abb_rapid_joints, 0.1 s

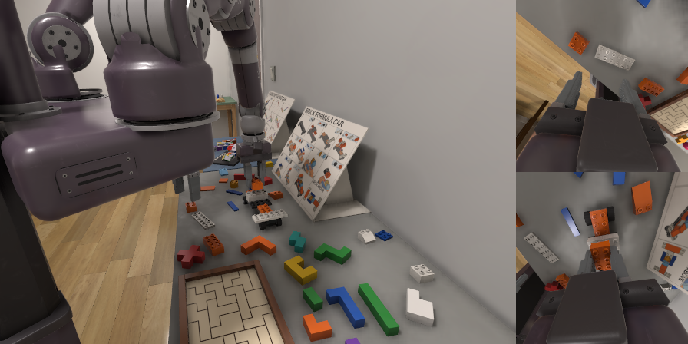R joints -30 65 14 77 -1 26 -31, 447 37 96, -1 -1 -100, 89 -47 -1, 30. L joints -13 37 50 110 -1 -16 14, 270 139 96, 0 0 -100, 0 -100 0, 71. Torso joints 843. Base. Camera -133 -529 447, 67 64 -37, 68 -73 -3
T_ROB_R: MoveAbsJ [-30.4,64.5,14.2,76.6,-0.7,25.7,-31.2], vmax, fine, tool0;
T_ROB_R: g_MoveTo 30.4;
T_ROB_L: MoveAbsJ [-13.5,36.7,49.6,109.9,-0.5,-16.4,13.7], vmax, fine, tool0;
T_ROB_L: g_MoveTo 70.6;
Set_torso [843.3];
Set_base [0.0,0.0,0.0];

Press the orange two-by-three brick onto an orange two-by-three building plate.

T_ROB_R: MoveAbsJ [-32.3,70.6,10.7,68.1,-0.1,31.0,-29.4], vmax, fine, tool0;
T_ROB_R: g_MoveTo 0.0;
T_ROB_L: MoveAbsJ [-13.5,36.8,49.5,109.9,-0.6,-16.4,13.9], vmax, fine, tool0;
Set_base [0.0,0.1,0.0];
